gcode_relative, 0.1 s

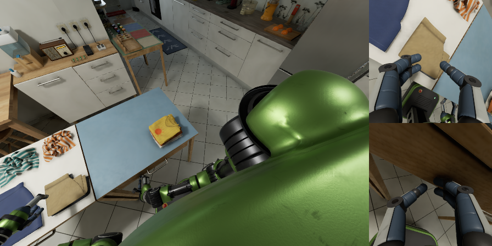R 348 130 720, 85 0 -53, 31 -82 49, 12, tips 0 -15 145, 12 14 147, -12 14 146. L 441 491 967, 53 -3 -85, 48 -82 32, 37, tips 0 28 145, 12 -26 147, -12 -26 146. Base. Camera 88 -38 1620, 43 -31 -85, -58 -82 0

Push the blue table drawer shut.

T1 G91 G1 X3.5 Y-0.2 Z-0.2 A-0.1 B-0.3 C0.0 S14.7
T2 G91 G1 X0.0 Y0.0 Z0.0 A0.0 B0.0 C0.0 S36.5
